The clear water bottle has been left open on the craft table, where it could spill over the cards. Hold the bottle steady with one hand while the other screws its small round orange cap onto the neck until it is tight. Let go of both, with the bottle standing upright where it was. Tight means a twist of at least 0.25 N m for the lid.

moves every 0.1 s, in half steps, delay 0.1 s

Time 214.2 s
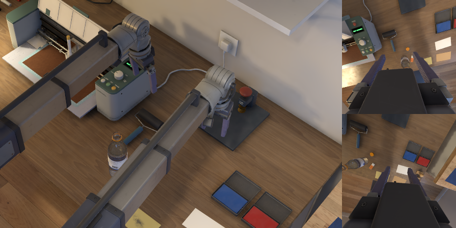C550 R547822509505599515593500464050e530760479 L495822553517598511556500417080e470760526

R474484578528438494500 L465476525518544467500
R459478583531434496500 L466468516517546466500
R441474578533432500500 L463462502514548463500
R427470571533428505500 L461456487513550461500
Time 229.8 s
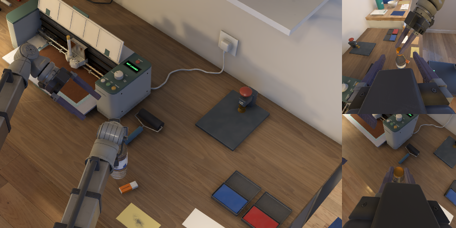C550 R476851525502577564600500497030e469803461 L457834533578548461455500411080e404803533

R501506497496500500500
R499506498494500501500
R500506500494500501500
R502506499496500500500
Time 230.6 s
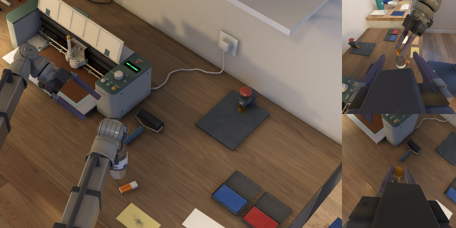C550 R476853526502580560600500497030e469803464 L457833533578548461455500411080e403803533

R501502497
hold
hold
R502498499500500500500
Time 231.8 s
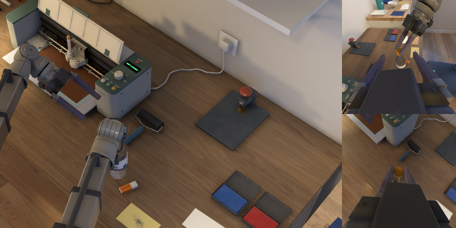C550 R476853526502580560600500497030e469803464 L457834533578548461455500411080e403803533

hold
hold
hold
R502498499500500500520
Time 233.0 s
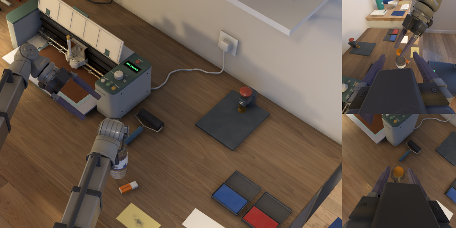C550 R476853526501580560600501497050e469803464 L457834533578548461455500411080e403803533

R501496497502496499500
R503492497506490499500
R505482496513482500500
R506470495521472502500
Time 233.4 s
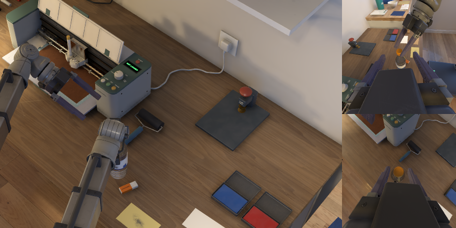C550 R476853525499579562600500501050e471803462 L457834533578548461455500411080e403803533

R508458494527464505500
R511448495532456507500
R511436495535450510500
R511428495540448515500
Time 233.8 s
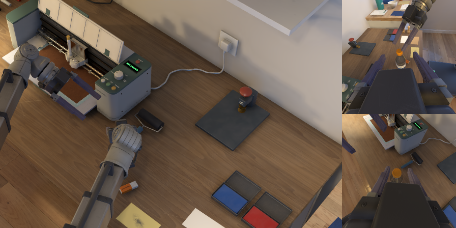C550 R478844525478565573596501528050e485803455 L457834533578548461455500411080e403803533

R511418495540444519500
R512412492538442524500
R512408492537442527500
R510408493531444530500
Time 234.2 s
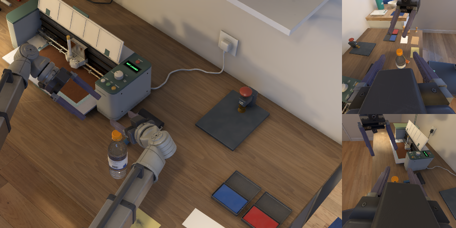C550 R480828523442540571578501563050e506803458 L457834533578548461455500411080e403803533

R510412493528446531500
R509418491523450531500
R509426491518456529500
R506438493512462525500
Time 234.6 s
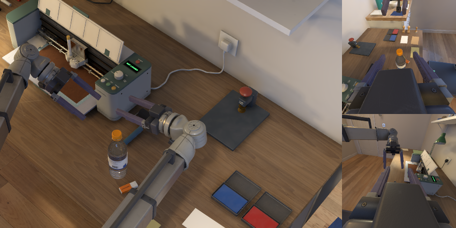C550 R482812522415513551551500586050e523803471 L457834533578548461455500411080e403803533

R504454494508472518500
R503468497506482513500
R500480496
R499490498499496503500
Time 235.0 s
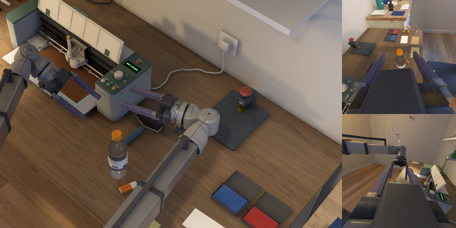C550 R483804521407501536536499593050e528803478 L457834533578548461455500411080e403803533

R499496498
R500498500500500500500
hold
L499500498
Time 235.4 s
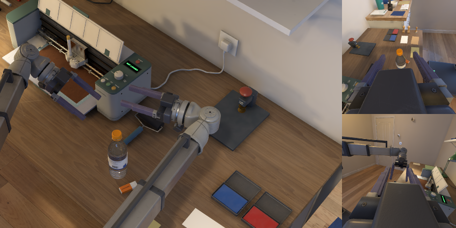C550 R483803521406500535535500594050e528803478 L457834533578548461455500411080e403803533

R501506497e500510500 L499506498e501510502
R501518497e500520500 L502518499e501520502
R501532497e500534500 L502530499e502534504
R499540498e500540500 L501540497e501540502
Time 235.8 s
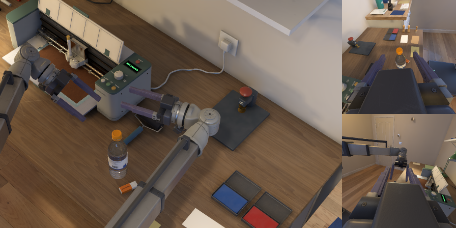C550 R483807521406500535535500594050e528807478 L457837533578548461455500411080e404807533

R499550498e500546500 L499550498e503546501
R499558498e501546502 L499558498e504546500
R499554498e501548502 L499554498e503548501
R501552497e501546502 L501552497e503546501
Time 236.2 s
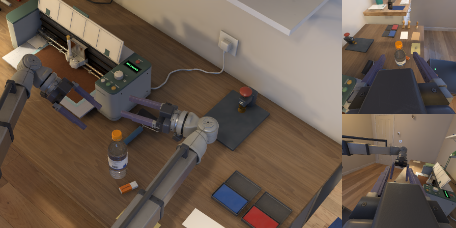C550 R483818521406501535535500594050e528817478 L457848533578550461455500411080e404817533

R501552497e501546502 L499552498e503546501
R502552499e501546502 L500552500e503546501
R500548500e501546502 L500548500e501546502
R499546498e501546502 L499548498e501546502
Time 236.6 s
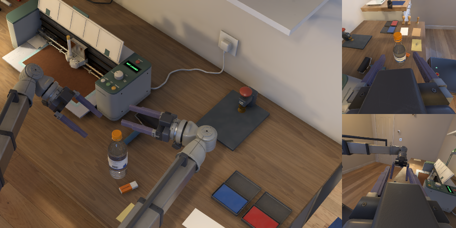C550 R483828521406502535535500594050e528827478 L457858533578550461455500411080e404827533

R499550498e500548500 L501550497e503548501
R501548497e500546500 L501548497e501546502
R501550497e501546502 L501550497e501546502
R499548498e500546500 L499550498e501546502
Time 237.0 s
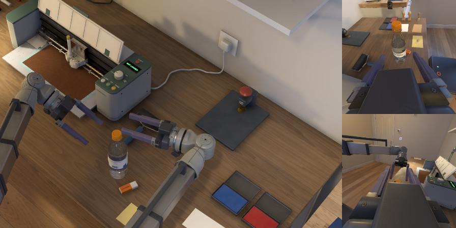C550 R483838521406501535535500594050e528837478 L457868533578550461455500411080e404837532

R499550498e501546502 L500550500e501546502
R500548500e501546502 L500548500e502546504
R502548499e501546502 L499548498e501546502
R501544497e501546502 L499544498e499546503
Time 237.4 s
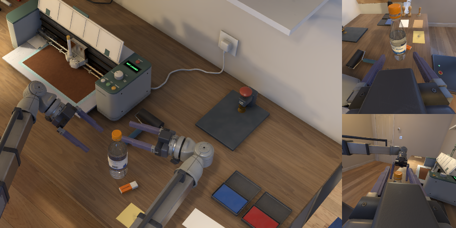C550 R483848521406501535535500594050e528847478 L457878533578550461455500411080e404847533

R499536498e500546500 L499536498e497546503
R499526498e500534500 L499526498e499534503
hold
L502500499
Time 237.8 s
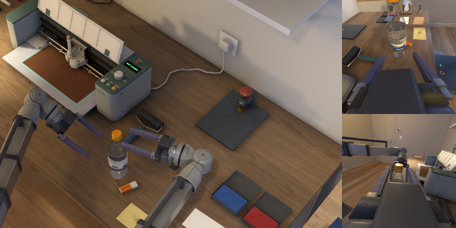C550 R483854521406500535535500594050e528854478 L457884533578548461455500411080e403854533

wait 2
L499498498
hold
L501498497
R497498499 L508498494
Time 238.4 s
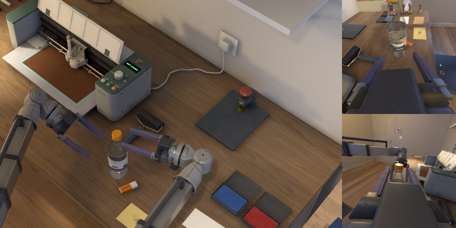C550 R483854521406500535535500594050e528853478 L457884533578548461455500411080e404853533

R492498502 L515498491
R486498504 L526498486
R482498504 L535498481
R478498506 L545498477
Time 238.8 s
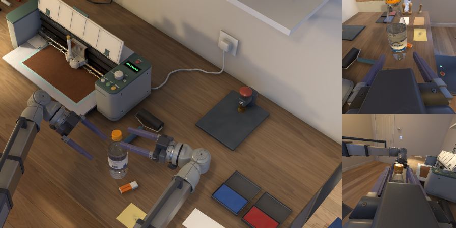C550 R481854522406500535535500594050e526853479 L462884531578548461455500411080e408853530

R477498506 L548498476
R477498508 L551498476
R477498508 L551498476
R478498506 L545498477
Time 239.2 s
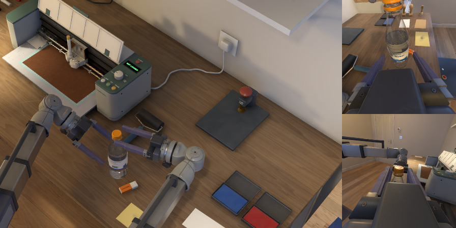C550 R476854524406500535535500594050e522853480 L472884526578549461455500411080e416853526

R482498504500500500473 L537496481500500500473
R488498503 L528496485
R492498502 L517498490
L508498494
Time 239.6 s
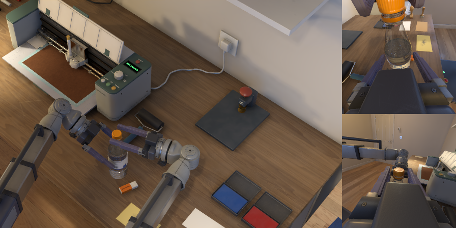C550 R473854525406500535535500594042e519853481 L478884523578549461455500411072e421853523

hold
hold
hold
R500498500500508500500
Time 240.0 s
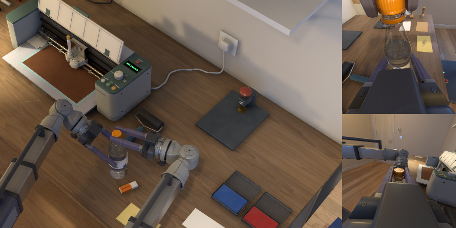C550 R473854525406500535535500594031e519853481 L479884523578549461455500411060e421853523

R501498502500516500500
R503498501500530500490 L499498498500500500490
R503498503500544500500
R502498504500560500500
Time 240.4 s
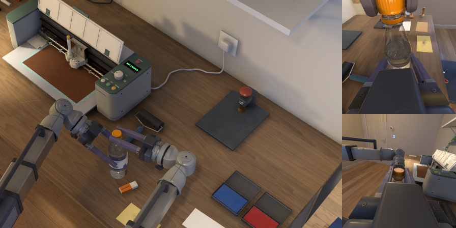C550 R473854526415500553553500585031e514853471 L479884523578549461455500411060e421853523

R504496505500568500500
R504496505500574500500
R507496506500582500500
R508496503500584500500 L501498497500500500500
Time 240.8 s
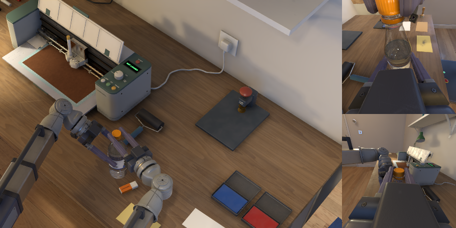C550 R474854527453500588588500547031e492853449 L478884523578548461455500411060e421853524

R510498502500584500500 L501498497
R510498502500582500500
R509498500500578500500
R508498498500568500500
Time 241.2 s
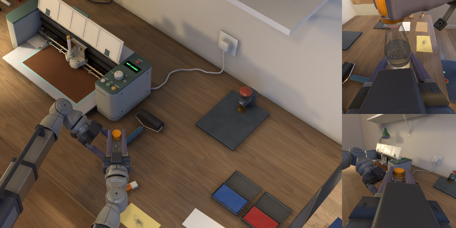C550 R476854527509500600600500491031e464853440 L478884523578548460455500411060e421853524

R505498497500556500500
R505498497500540500500
R503498497500526500510
R501498497500514500509
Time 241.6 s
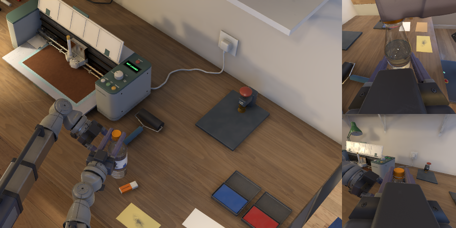C550 R477854527539500592592500461031e450853444 L478884522578548460455500411059e421853523

hold
hold
R502498499500498500500
R500498500500490500500
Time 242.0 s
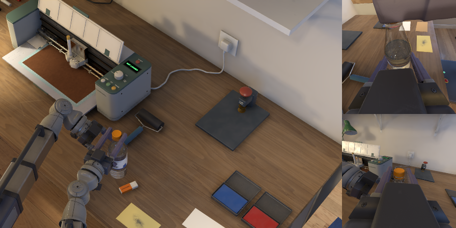C550 R477854527541500591591500459041e449853445 L478884523578548461455500411059e421853523

R498498501500478500500
R498498501500458500500
R496498500500442500500
R493496499502428499500
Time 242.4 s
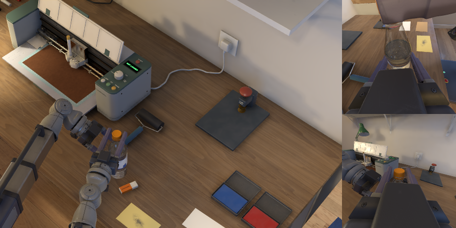C550 R476854527517500599599500483040e461853441 L478884523578549461455500411059e421853523

R491498500500420500500
R492498497501416502500
R491498495500414500500
R491498495502412499500
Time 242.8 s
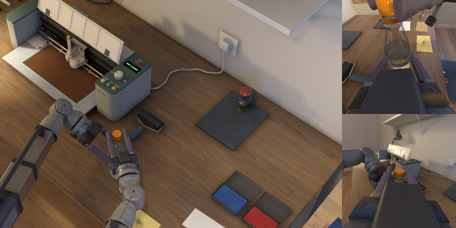C550 R474854527460500592592500540040e488853447 L478884523578549461455500411059e421853523

R493498494500410500500
R497498493501414502500
R497498493500422500500
R497498493500438500500
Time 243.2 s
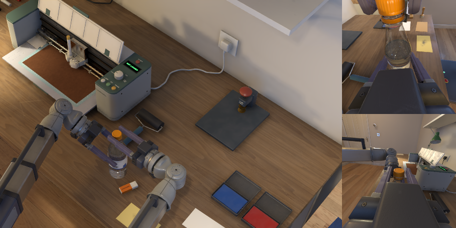C550 R473854525416500555555500584040e513853470 L478884523578549461455500411059e421853523

R498498496500456500500
R498496496501474502484
R497496499501488502500
hold
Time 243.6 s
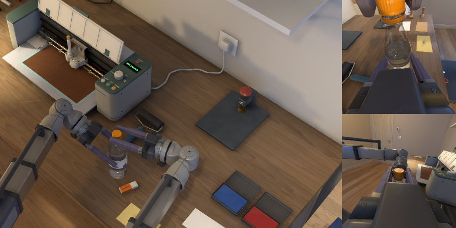C550 R473854525406500535535500594040e519853481 L478884523578548461455500411059e421853523

hold
hold
R500498500502500499500
R500498500502504499500
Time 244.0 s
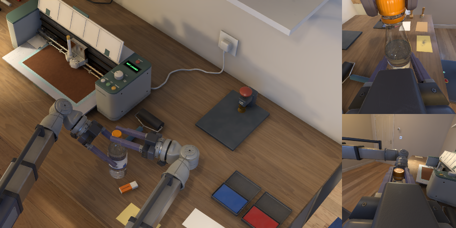C550 R473854525406500535535500594030e519853481 L478884523578548461455500411059e421853523

R500498500500510500500
R501498502500524500490
R501498502502538499500
R502498504502552499500
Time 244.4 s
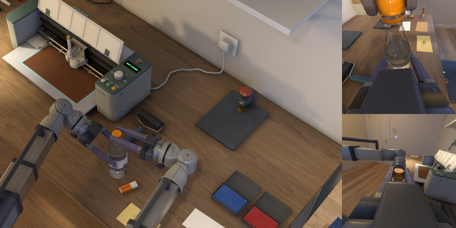C550 R473854525413500549549500587030e515853473 L478884523578548461455500411059e421853524

R503498505500564500500
R503498505500574500500
R504498505500580500500
R506498504500584500500
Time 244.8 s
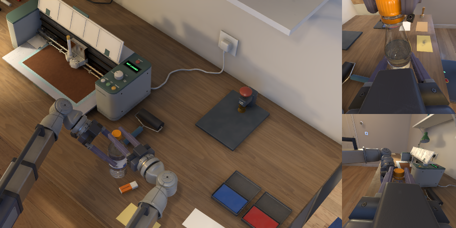C550 R474854527446500584584500554030e496853452 L478884523578548461455501411060e421853524

R508498503500586500500
R510498502500584500500
R511496499500582500500
R510498498500572500500
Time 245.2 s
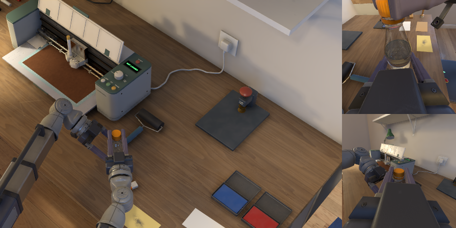C550 R476854527502500600600500498030e468853440 L478884523578548460455500411059e421853524

R507498497500564500500
R507498497500550500500
R505498497500536500500
R504498498500520500500
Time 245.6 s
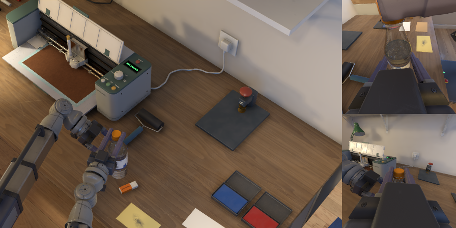C550 R477854527538500593593500462030e451853444 L479884523578548460455500411059e421853523

hold
hold
hold
hold
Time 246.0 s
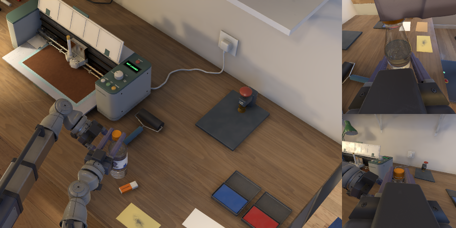C550 R477854527541500591591501459030e449853445 L479884523578548461455500411059e421853523

hold
hold
R500496500
hold
